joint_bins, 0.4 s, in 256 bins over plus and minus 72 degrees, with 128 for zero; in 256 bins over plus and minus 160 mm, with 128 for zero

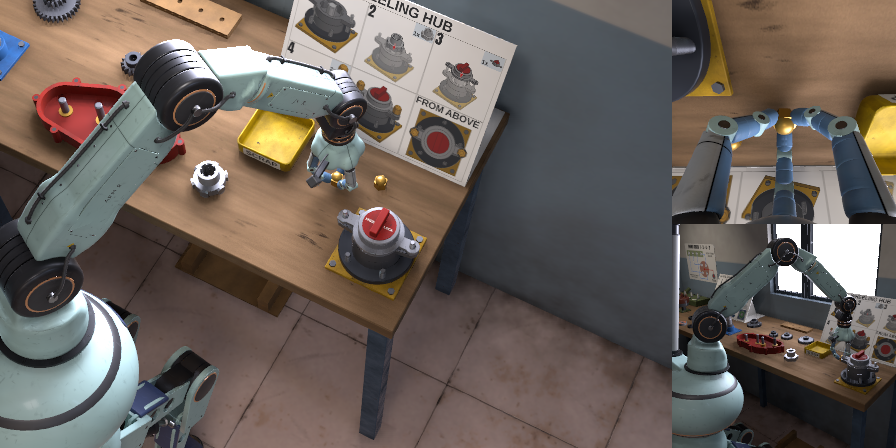R joints 25 36 90 6 45 -93, 474 -229 35, -1 0 -100, 43 90 0, 16, tips 0 -16 146, 14 8 146, -13 8 146. Torso joints 180. Base. Camera -426 -791 1834, 40 25 -88, 54 -84 1

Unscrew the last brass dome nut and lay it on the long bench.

128 129 128 128 127 128 2 128 128 128 128 128 128 128 128 128 128 128 128 128
